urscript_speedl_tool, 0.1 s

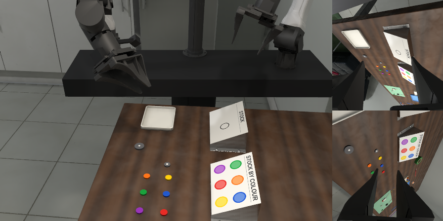R -59 383 706, 51 70 -50, 69 -68 -25, 30. L 224 348 876, -40 85 -33, 90 30 -31, 75. Camera 539, 0 54 84, 100 1 0

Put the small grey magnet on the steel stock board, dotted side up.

speedl(in_tool([-0.058, 0.013, 0.150, -0.18, 0.01, -1.55]), a=5) # right
rq_move(153) # right
speedl(in_tool([0.000, 0.000, 0.000, 0.00, 0.00, 0.00]), a=5) # left
rq_move(0) # left
